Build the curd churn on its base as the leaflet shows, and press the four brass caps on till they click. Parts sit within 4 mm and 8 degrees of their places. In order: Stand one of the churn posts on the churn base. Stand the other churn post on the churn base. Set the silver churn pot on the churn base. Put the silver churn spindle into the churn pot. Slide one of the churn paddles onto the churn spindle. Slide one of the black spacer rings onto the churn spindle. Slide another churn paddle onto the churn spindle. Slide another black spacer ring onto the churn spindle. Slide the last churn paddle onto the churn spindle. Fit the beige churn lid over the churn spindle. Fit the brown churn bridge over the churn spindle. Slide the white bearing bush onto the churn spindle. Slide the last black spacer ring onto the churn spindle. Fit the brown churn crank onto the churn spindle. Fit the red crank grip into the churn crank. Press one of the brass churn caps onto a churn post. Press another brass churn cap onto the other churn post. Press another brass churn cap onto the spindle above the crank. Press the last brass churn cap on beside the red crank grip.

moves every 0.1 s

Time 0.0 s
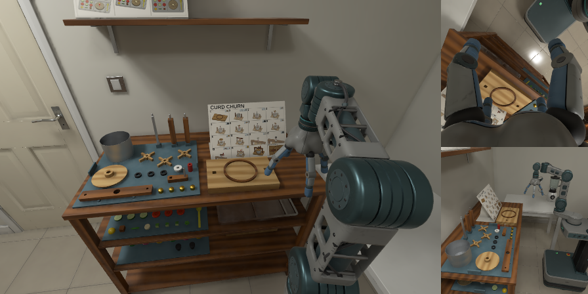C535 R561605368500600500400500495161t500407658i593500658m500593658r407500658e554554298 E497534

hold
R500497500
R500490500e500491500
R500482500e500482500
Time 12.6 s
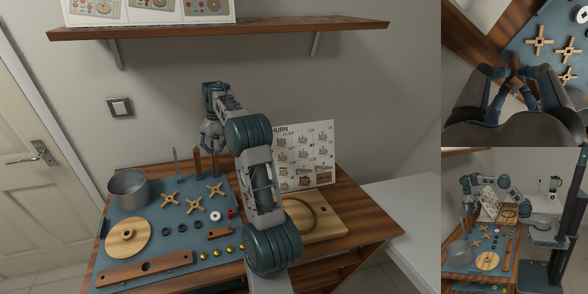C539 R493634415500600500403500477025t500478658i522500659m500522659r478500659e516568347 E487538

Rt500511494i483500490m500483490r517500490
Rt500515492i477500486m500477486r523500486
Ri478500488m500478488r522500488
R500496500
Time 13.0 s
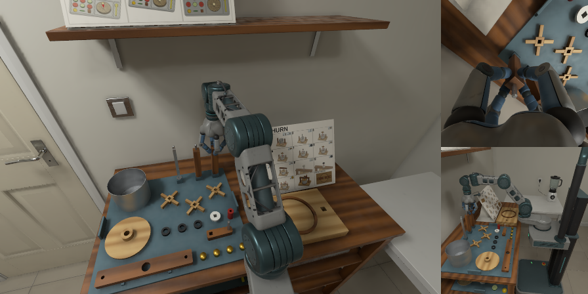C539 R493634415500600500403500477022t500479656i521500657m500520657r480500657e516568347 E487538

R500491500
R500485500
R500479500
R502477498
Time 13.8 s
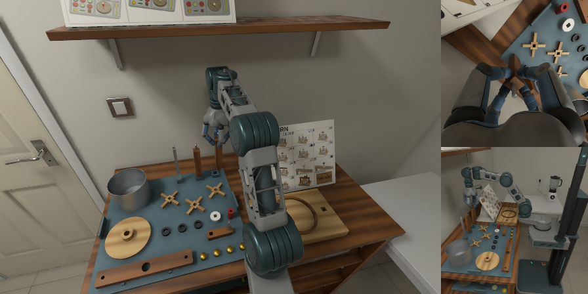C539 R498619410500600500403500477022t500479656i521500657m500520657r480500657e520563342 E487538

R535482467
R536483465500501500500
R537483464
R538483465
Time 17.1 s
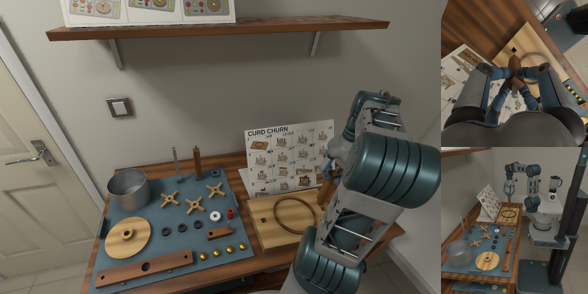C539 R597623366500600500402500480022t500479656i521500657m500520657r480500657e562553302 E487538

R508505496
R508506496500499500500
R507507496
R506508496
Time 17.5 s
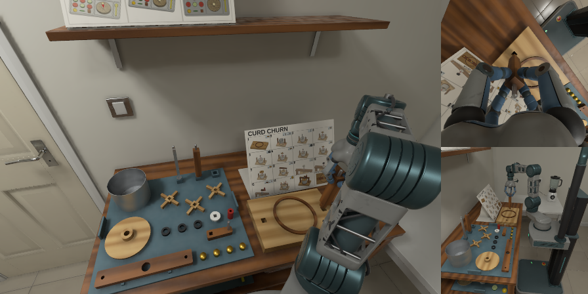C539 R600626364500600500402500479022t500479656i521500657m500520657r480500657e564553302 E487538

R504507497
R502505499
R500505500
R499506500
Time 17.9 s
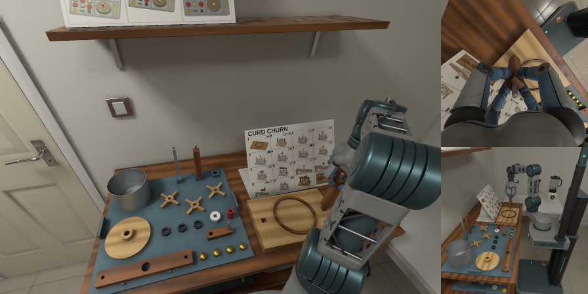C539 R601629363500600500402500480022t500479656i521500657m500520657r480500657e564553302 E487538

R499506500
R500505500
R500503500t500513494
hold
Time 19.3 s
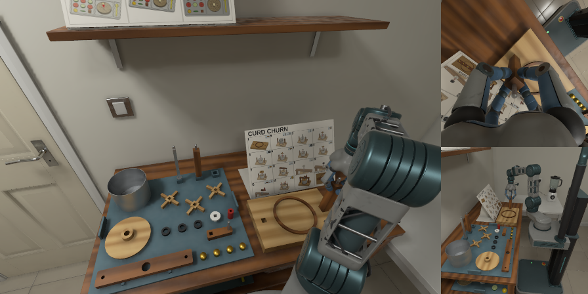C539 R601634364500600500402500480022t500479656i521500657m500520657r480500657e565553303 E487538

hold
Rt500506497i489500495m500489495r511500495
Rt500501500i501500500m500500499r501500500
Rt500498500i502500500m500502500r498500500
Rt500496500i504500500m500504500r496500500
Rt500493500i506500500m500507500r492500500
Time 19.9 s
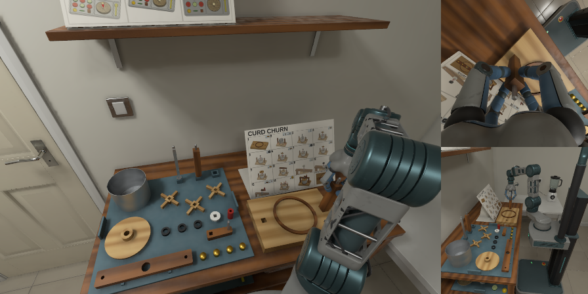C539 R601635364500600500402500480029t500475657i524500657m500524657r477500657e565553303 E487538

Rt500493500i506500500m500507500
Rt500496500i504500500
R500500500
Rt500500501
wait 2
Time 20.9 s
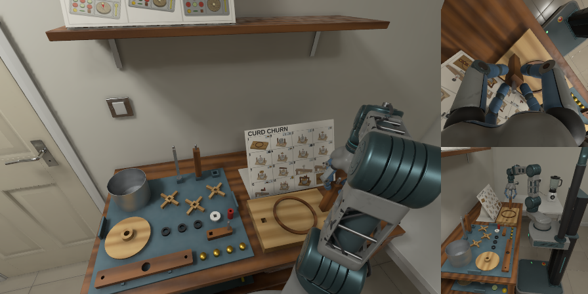C539 R601631364500600500402500480041t500470658i529500657m500530657r471500658e565553303 E487538

R499474500
R494473503
R487473506
R476473512
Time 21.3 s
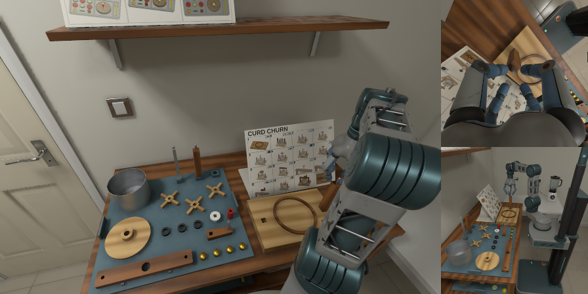C539 R597619365500600500402500480041t500470658i529500657m500530657r471500658e563553302 E487538

R466474517
R457478520
R453484520
R451491519
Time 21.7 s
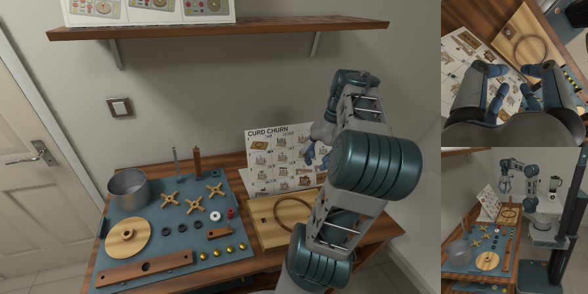C539 R579611373500600500402500480041t500470658i529500657m500530657r471500658e557552305 E487538

R449496518
R449499518500499500500
R449501517
R448502517
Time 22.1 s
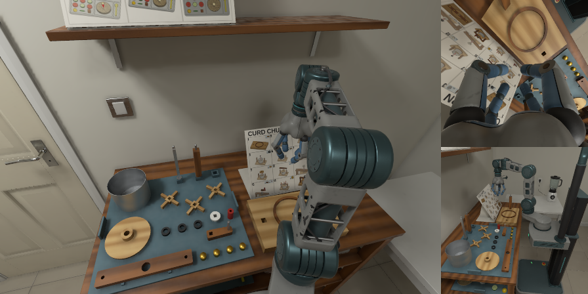C539 R557610381500600500402500479041t500470658i529500657m500530657r471500658e550553309 E487538

R448501517
R449499517
R449498517
R449498518
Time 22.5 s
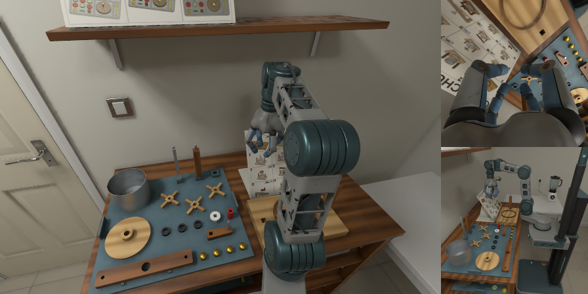C539 R535610388500600500402500479041t500470658i529500657m500530657r471500658e542553316 E487538

R449498518
R449498518500499500500
R449498517
R449499517
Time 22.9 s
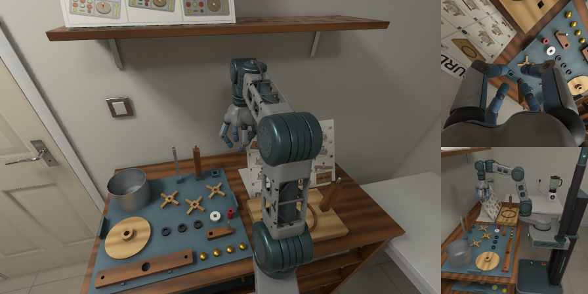C539 R514609395500600499402500478041t500470658i529500657m500530657r471500658e531555325 E487538

R448500518
R449500518
R449499517
R450499517
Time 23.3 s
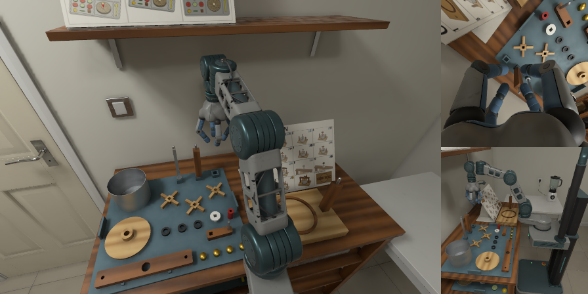C539 R492609403500600499402500478041t500470658i529500657m500530657r471500658e518560336 E487538

R453500516
R459503514
R468506512
R479511508
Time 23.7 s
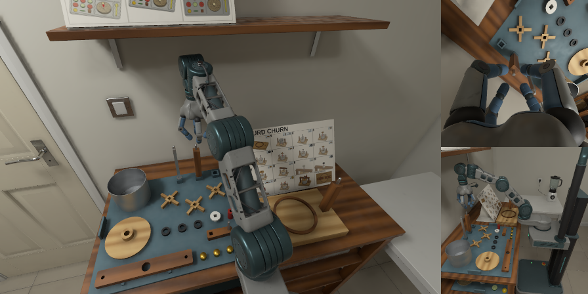C539 R476611408500600500402500478041t500470658i529500657m500530657r471500658e505570346 E487538

R488514505
R495512502
R499509501
R501505500
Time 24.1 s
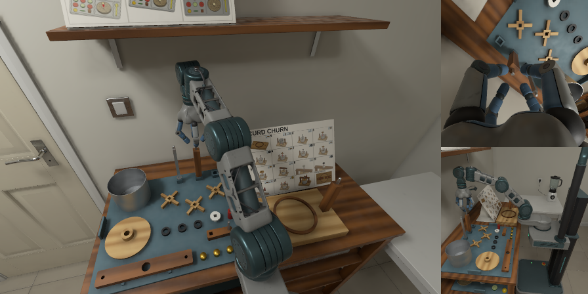C539 R474616409500600500402500478041t500470658i529500657m500530657r471500658e503571347 E487538

R500503500
R500503500
R500503500
hold
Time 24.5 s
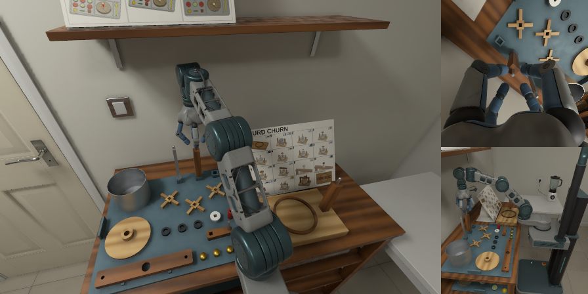C539 R474617409500600500402500478041t500470658i529500657m500530657r471500658e504570346 E487538

hold
R500506502
R499514505
R500523504
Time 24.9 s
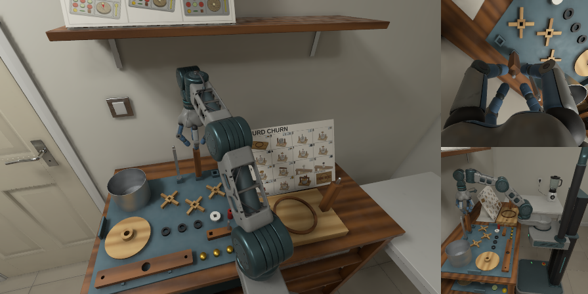C539 R473621410500600500402500478041t500470658i529500657m500530657r471500658e504571347 E487538

R500527502
R500526500
R500522500
R500517500
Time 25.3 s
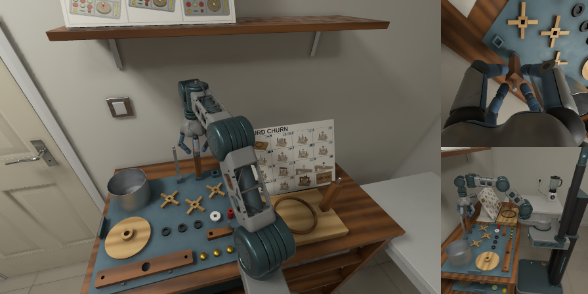C539 R474632411500600500402500478041t500470658i529500657m500530657r471500658e505570346 E487538

R500511500
R500506500
hold
hold
hold
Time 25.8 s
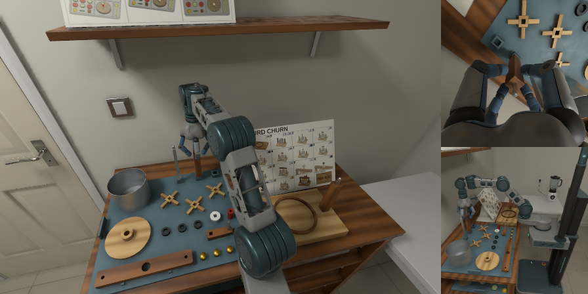C539 R473634411500600500402500478041t500470658i529500657m500530657r471500658e505570346 E487538

Rt500506500i496500500m500496500r505500500
hold
Rt500506500i496500500m500496500r505500500
Rt500506500i496500500m500496500r505500500
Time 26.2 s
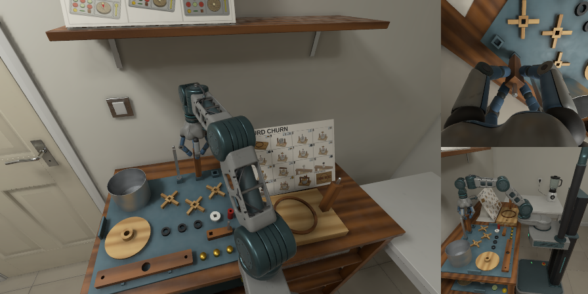C539 R473634411500600500402500478030t500477658i525500657m500526657r476500658e506570346 E487538

Rt500506500i496500500m500496500r505500500
Rt500506500i496500500m500496500r505500500
Rt500501499i495500500m500501500r503500500
Rt500504498i495500498m500495498r506500498
Rt500510495i487500494m500486494r514500493
Rt500515492i480500489m500478489r522500488
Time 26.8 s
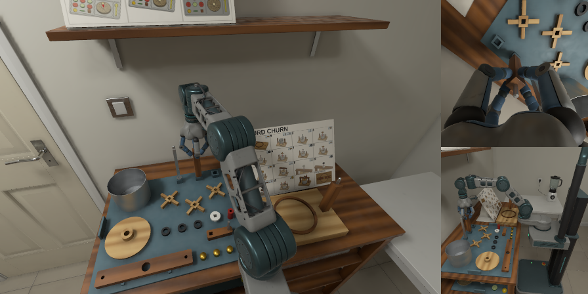C539 R473634411500600500402500478024t500481658i522500657m500524657r479500658e506570346 E487538

R500497500t500516492i479500488m500477488r523500487
R500491500t500515492
R500485500
R500479500
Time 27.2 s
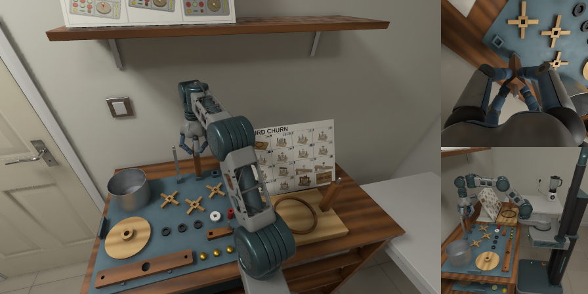C539 R473630411500600500402500478022t500482657i521500657m500523657r480500657e505570346 E487538

R502477498
R506479495
R513483488
R522488480
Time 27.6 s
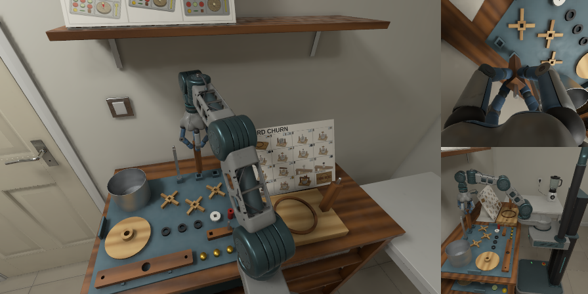C539 R476622408500600500402500478022t500482657i521500657m500523657r480500657e507567344 E487538

R531492472
R536495467500501500500
R539495464
R540494463
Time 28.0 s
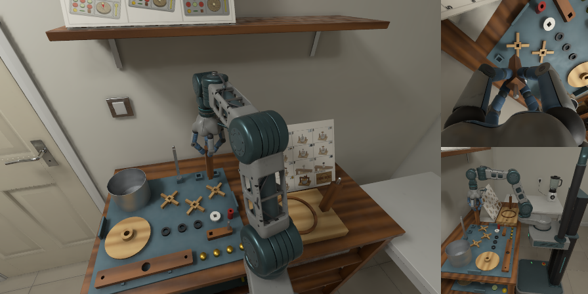C539 R490620395500600501402500479022t500482657i521500657m500523657r480500657e520557329 E487538

R541494464e527487460
R540495464
R540495463
R541495463
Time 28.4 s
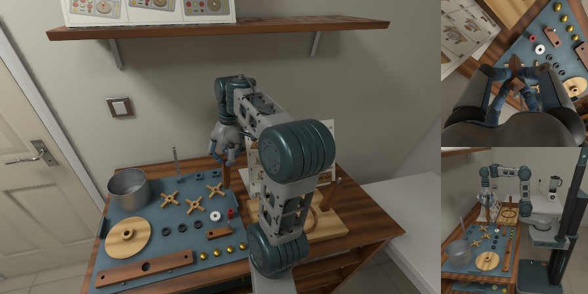C539 R507618380500600501402500479022t500482657i521500657m500523657r480500657e532552311 E487538

R541496464
R539497464
R538496465
R536495467
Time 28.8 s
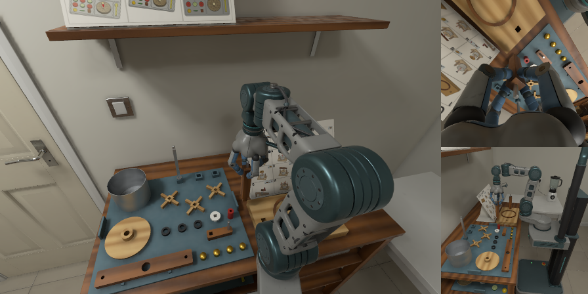C539 R524616364500600501402500479022t500482657i521500657m500523657r480500657e542554294 E487538

R531497472
R525500478
R517505485t500514493i479501489r522501487
R509511491499501500500
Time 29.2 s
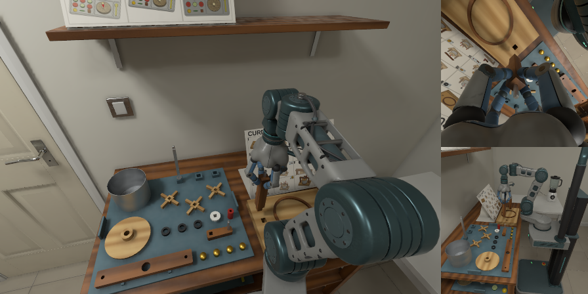C539 R535617355500600501402500479022t500482657i521500657m500523657r480500657e546556283 E487538

R503513497
R500511500
R499507501
R498504500
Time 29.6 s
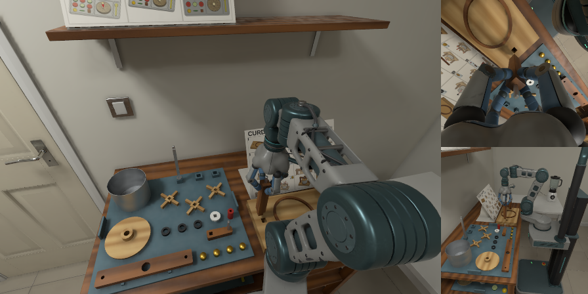C539 R536622354500600500402500480022t500482657i521500657m500523657r480500657e547556282 E487538

R499503500
R500502500
R500501501
hold
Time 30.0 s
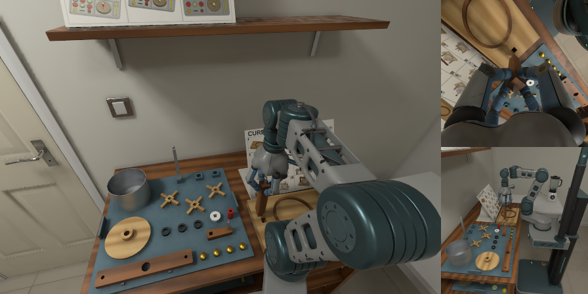C539 R535623354500600500402500480022t500482657i521500657m500523657r480500657e546556283 E487538

hold
R500500500
hold
R501501499
R504502497
R507503495
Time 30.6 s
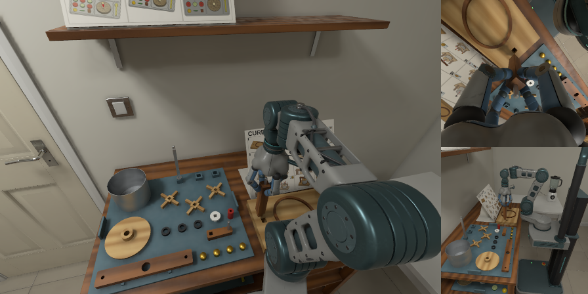C539 R536623354500600500402500480022t500482657i521500657m500523657r480500657e547556282 E487538

R508505495
R508506495
R507507495
R505507497
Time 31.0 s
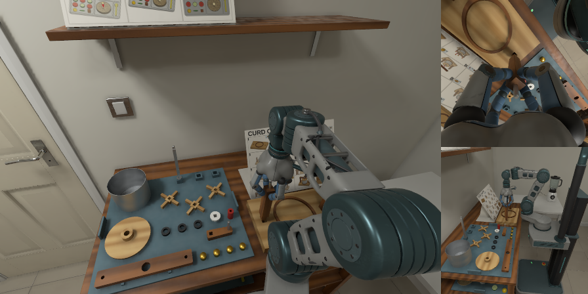C539 R539626351499600500402500480022t500482657i521500657m500523657r480500657e548557280 E487538

R502506499t500513494i479501489r522501488
R501505500500501499500i479501489r522501488
R500505499i479501489r522501488
R500506499500500500500i479501489r522501488
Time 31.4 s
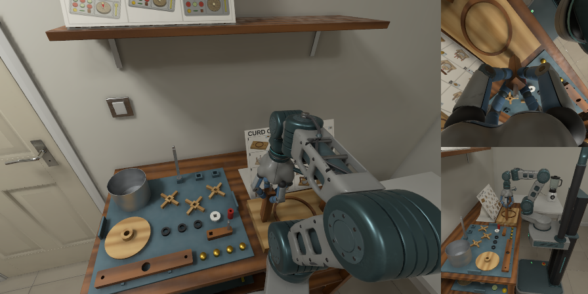C539 R540629351500600500402500481022t500482657i521500657m500523657r480500657e548557280 E487538

R500506500i479501489r522501488
R500505500i479501489r522501488
Ri479501489r522501488
Ri479501489r522501488
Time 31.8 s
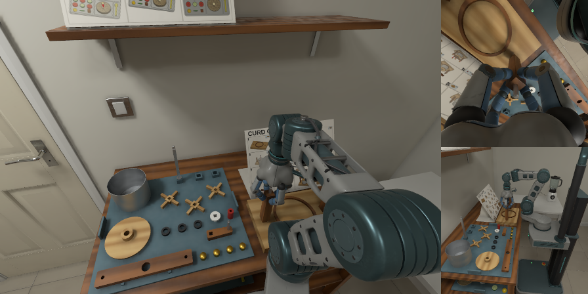C539 R540631351500600500402500481022t500482657i521500657m500523657r480500657e548557280 E487538

Ri479501489r522501488
Ri479501489r522501488
R500503501i479501489r522501488
R501508501i479501489r522501488
R502510500i479501489r522501488
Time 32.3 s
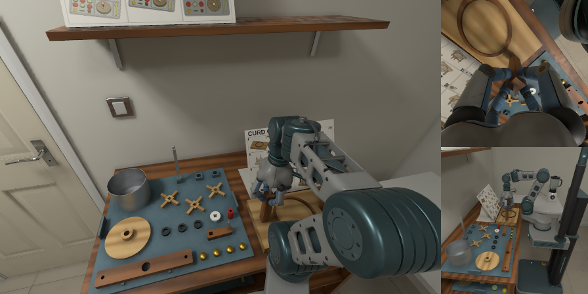C539 R540633351500600500402500480022t500482657i521500657m500523657r480500657e548557280 E487538

R502509500i479501489r522501488
R501506500i479502489r522502488
Ri479502488m499478488r522502487
Ri479502489r522502488
Ri479502489r522502488
Ri479502489m499478489r522502488
Rt500507497i489501495m500489495r512501495
Rt500499500i500500499m500499500r500500499
